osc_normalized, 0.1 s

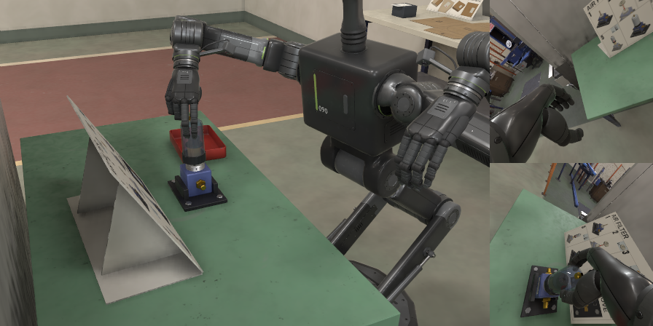R 499 -70 179, 0 0 -100, 59 81 0, 48, tips 15 17 124, 23 80 125, 7 80 125, -10 42 56, -22 42 51. L 350 458 242, 0 0 -100, -100 0 0, 52, tips 15 -13 124, 21 -80 125, 4 -80 125, -12 -81 122, -28 -83 109. Base. Camera 1032 918 652, -51 -73 -45, -82 57 0

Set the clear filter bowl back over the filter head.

[0.000, 0.002, -0.023, 0.000, 0.000, 0.000, 0.32, 0.000, 0.000, 0.000, 0.000, 0.000, 0.000, 0.000, 0.000, 0.000, 0.000, 0.000, 0.000, 0.000, 0.000, 0.000, 0.000, 0.000, 0.000, 0.000, 0.000, 0.000, -0.09, 0.000, 0.000, 0.000, 0.000, 0.000, 0.000, 0.000, 0.000, 0.000, 0.000, 0.000, 0.000, 0.000, 0.000, 0.000, 0.000, 0.000, 0.000]
